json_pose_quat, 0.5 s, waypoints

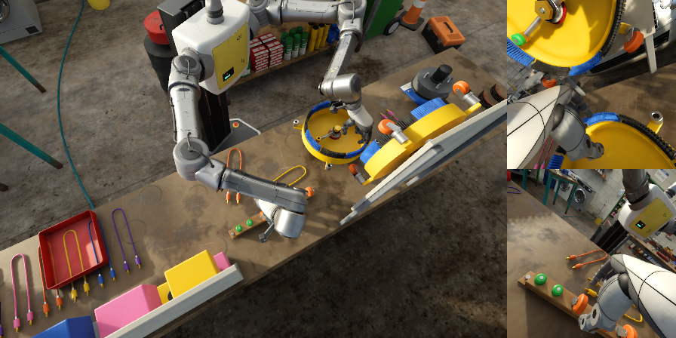R 609 -431 104, -1 0 -100, -91 42 1, 40, tips 12 12 134, 16 89 136, 6 47 79, -11 43 71. L 723 31 167, 0 0 -100, -100 0 0, 34, tips 13 -16 134, 16 -86 135, 7 -47 80, -11 -43 71. Base. Camera 738 -670 1024, -26 36 -90, 80 60 0
{"right": {"position": [0.609, -0.431, 0.104], "rotation": [0.002, 0.537, -0.843, -0.003], "gripper": 0.040, "thumb": [0.012, 0.012, 0.134], "index": [0.016, 0.089, 0.136], "middle": [0.006, 0.047, 0.079], "ring": [-0.011, 0.043, 0.071]}, "left": {"position": [0.723, 0.031, 0.167], "rotation": [0.001, 0.707, -0.707, 0.000], "gripper": 0.034, "thumb": [0.013, -0.016, 0.134], "index": [0.016, -0.086, 0.135], "middle": [0.007, -0.047, 0.080], "ring": [-0.011, -0.043, 0.071]}, "base": [0.000, 0.000, 0.000]}

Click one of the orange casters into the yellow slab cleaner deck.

{"right": {"position": [0.608, -0.431, 0.089], "rotation": [-0.002, 0.537, -0.844, 0.000], "gripper": 0.030, "thumb": [0.013, 0.014, 0.134], "index": [0.016, 0.086, 0.136], "middle": [0.006, 0.047, 0.081], "ring": [-0.010, 0.043, 0.071]}, "left": {"rotation": [0.001, 0.707, -0.707, 0.001], "index": [0.016, -0.085, 0.135], "ring": [-0.011, -0.043, 0.072]}}
